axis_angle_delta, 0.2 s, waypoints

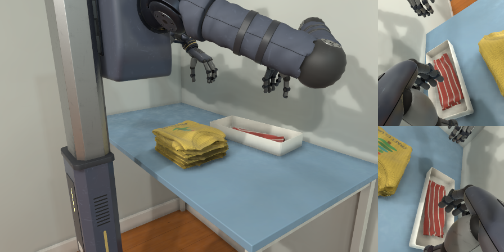R 471 -197 249, 2 3 -100, 14 99 4, 70, tips 15 5 125, 21 89 126, 4 89 125, -13 90 122, -27 90 109. L 448 179 249, 2 -4 -100, -26 97 -4, 69, tips 15 -5 124, 21 -89 126, 4 -89 125, -13 -90 122, -27 -90 109. Base. Camera -325 -818 442, 55 78 -30, 81 -58 -2

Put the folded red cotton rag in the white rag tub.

right position: -2.4 -1.3 0.8; rotation: 0.13 0.33 -0.93 2.1; gripper: 7.3; thumb: 0.0 -0.3 0.0; index: 0.0 0.2 0.0; middle: 0.0 0.2 0.0; ring: 0.0 0.2 0.0; little: 0.0 0.3 -0.1
left position: -2.2 1.5 0.8; rotation: 0.03 0.42 0.91 1.3; gripper: 7.4; thumb: 0.0 0.3 0.0; index: 0.0 -0.2 0.0; middle: 0.1 -0.2 0.0; ring: 0.0 -0.2 0.0; little: 0.0 -0.4 -0.2
